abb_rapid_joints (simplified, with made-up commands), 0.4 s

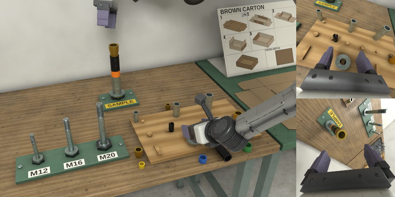R joints 31 10 -41 91 49 -94 31, 481 -1 301, -8 41 -91, -25 87 41, 94. L joints -48 3 0 90 108 -36 48, 95 160 68, 66 -57 -50, -65 -76 0, 64. Torso joints 653. Base. Camera -68 915 672, 33 -77 -55, -92 -39 -1
T_ROB_R: MoveAbsJ [30.8,9.6,-40.8,91.1,48.5,-94.2,31.2], v10, fine, tool0;
T_ROB_R: g_MoveTo 94.0;
T_ROB_L: MoveAbsJ [-47.5,3.2,0.2,89.8,108.0,-36.1,48.5], v10, fine, tool0;
T_ROB_L: g_MoveTo 64.2;
Set_torso [653.3];
Set_base [0.0,0.0,0.0];

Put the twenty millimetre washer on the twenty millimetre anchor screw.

T_ROB_L: MoveAbsJ [-46.4,2.8,0.5,87.7,108.5,-36.7,47.4], v30, fine, tool0;
Set_base [-0.1,-0.1,0.0];
